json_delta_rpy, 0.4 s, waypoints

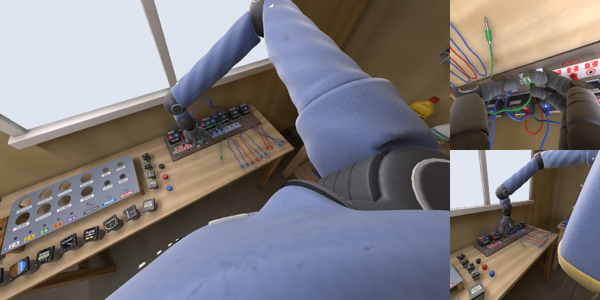R 682 -113 122, 19 -20 -96, 38 92 -12, 16, tips 0 -20 158, 15 17 159, -15 20 160. Base. Head -24 57. Camera 122 -28 865, 50 -22 -84, -40 -92 0

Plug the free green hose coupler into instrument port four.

{"arm": {"position": {"x": -52.1, "y": -52.3, "z": -18.8}, "rotation": {"roll": 15.7, "pitch": 16.0, "yaw": 16.1}, "thumb": {"thumb_x": 0.0, "thumb_y": 0.0, "thumb_z": 1.0}, "index": {"index_x": 0.0, "index_y": 1.9, "index_z": 0.9}, "middle": {"middle_x": 0.0, "middle_y": -1.0, "middle_z": -0.1}}, "base": {"forward": 0.0, "left": 0.1, "turn_left": 0.1}, "head": {"pan": 0.1, "tilt": 0.0}}
